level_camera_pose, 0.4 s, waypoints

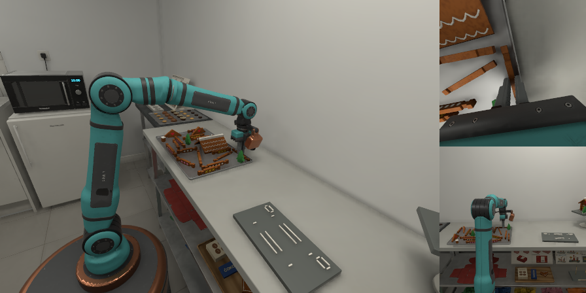R 131 449 909, 0 100 0, 85 0 53, 11. Camera 473, 2 42 91, 100 -5 0
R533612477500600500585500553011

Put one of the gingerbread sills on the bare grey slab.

R533602476500600500585500553000
